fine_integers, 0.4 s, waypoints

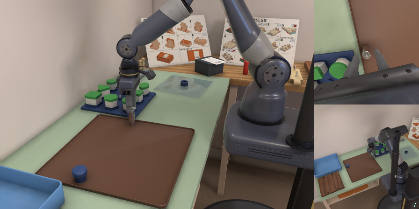R 510 127 78, 0 0 -100, -17 99 0, 40. Base. Camera 112 972 537, 30 -85 -44, -94 -33 0
51020,12739,7833,2695,-31275,11,4030,0,0,0

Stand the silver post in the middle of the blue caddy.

50996,12744,4251,2897,-31260,15,4030,1,-1,-1
